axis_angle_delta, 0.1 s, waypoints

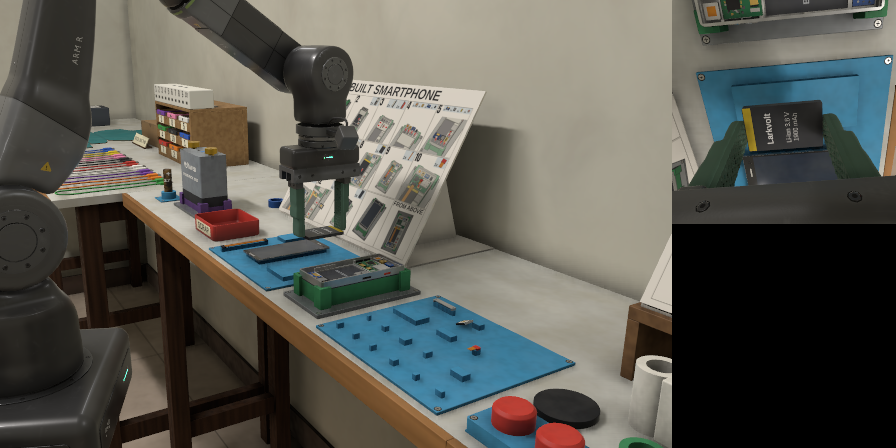R 452 163 69, 0 1 -100, -92 -39 0, 60. Camera 340 -779 333, 14 95 -27, 99 -14 0

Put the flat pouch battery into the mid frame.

position: 1.5 -9.0 -0.5; rotation: -0.68 -0.26 -0.69 0.5; gripper: 5.8
